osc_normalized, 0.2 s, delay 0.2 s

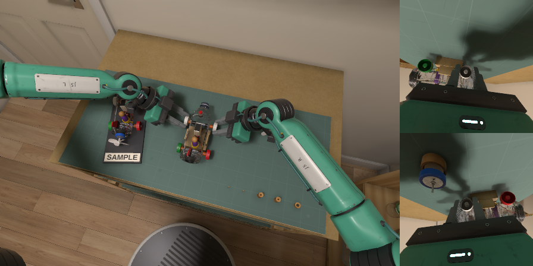R 562 190 46, -23 60 -76, -93 -36 0, 29. L 520 299 45, 25 -66 -71, 93 36 0, 29. Base. Camera 306 61 700, 29 24 -93, 58 -82 -3

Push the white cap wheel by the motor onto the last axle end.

[-0.006, 0.010, 0.000, 0.000, 0.000, 0.000, 0.65, 0.003, -0.007, -0.001, -0.005, -0.008, 0.000, 1.00, 0.000, 0.000, 0.000]
